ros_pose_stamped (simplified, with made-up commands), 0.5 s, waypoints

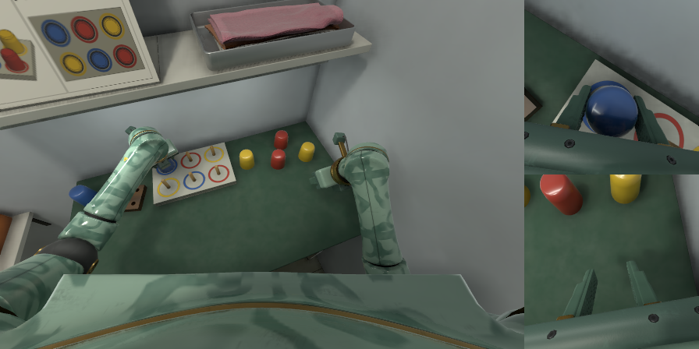R 420 -180 101, 39 15 -91, 35 -94 0, 40. L 524 358 51, 39 32 -86, 63 -77 0, 53. Base. Head 0 58. Camera 120 0 605, 53 0 -85, 0 -100 0
right_pose: {position: {x: 0.4198, y: -0.1797, z: 0.1007}, orientation: {x: -0.962, y: -0.173, z: -0.210, w: 0.038}}
right_gripper: {position: 0.0404}
left_pose: {position: {x: 0.5238, y: 0.3582, z: 0.0512}, orientation: {x: -0.909, y: -0.325, z: -0.245, w: 0.088}}
left_gripper: {position: 0.0533}
base: {forward: 0.0000, left: 0.0000, turn_left: 0.000}
head: {pan: 0.001, tilt: 1.012}

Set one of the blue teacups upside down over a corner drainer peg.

right_pose: {position: {x: 0.4199, y: -0.1794, z: 0.1008}, orientation: {x: -0.961, y: -0.173, z: -0.213, w: 0.035}}
left_pose: {position: {x: 0.5229, y: 0.3575, z: 0.0505}, orientation: {x: -0.908, y: -0.328, z: -0.243, w: 0.092}}
left_gripper: {position: 0.0703}
base: {forward: -0.0002, left: 0.0003, turn_left: 0.000}
